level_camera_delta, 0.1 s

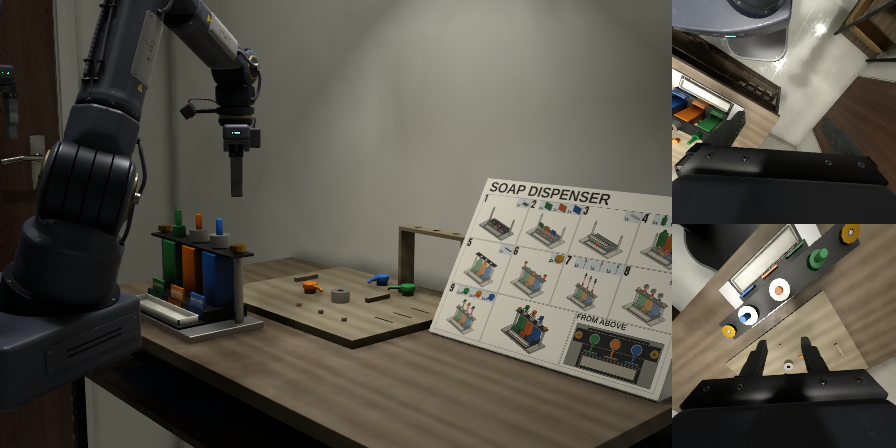R -185 172 1462, 0 100 0, -14 0 99, 48. L -642 68 1445, 0 100 0, -93 0 37, 110. Base. Camera 1192, 0 16 99, 100 0 0

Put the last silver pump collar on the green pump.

R522500503500454500500 L500500500500500500500 B500500500
